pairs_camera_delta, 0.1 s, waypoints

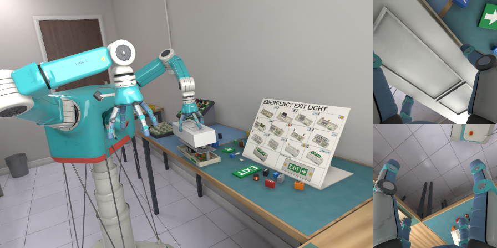R -154 14 725, 12 96 25, 77 -25 59, 126, tips 0 -73 123, 72 0 123, 0 72 123, -72 0 123. L 28 14 1261, 12 96 25, 91 -21 35, 104, tips 0 57 124, 104 0 100, 0 -60 126, -103 0 102. Base. Camera 486, -11 -96 -25

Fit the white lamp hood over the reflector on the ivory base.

R: position x=+0 y=+0 z=+0 rotation rx=-0.1 ry=-0.5 rz=-0.1 | L: position x=+11 y=+6 z=+7 rotation rx=-0.3 ry=-0.2 rz=+0.8 grip=-15 thumb thumb_x=+0 thumb_y=-18 thumb_z=+0 index index_x=+1 index_y=+0 index_z=-2 middle middle_x=+0 middle_y=+24 middle_z=+1 ring ring_x=-2 ring_y=+0 ring_z=-4 | base forward=+0 left=+0 turn_left=+0.0
